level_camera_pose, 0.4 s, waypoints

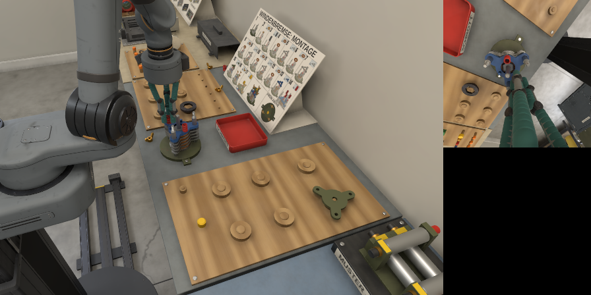R -148 570 742, 0 100 0, 5 0 -100, 14. Base. Camera 1549, 1 68 73, 100 -1 0
R463643436500600500505500400014 B500500500

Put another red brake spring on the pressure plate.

R463645436500600500505500400000
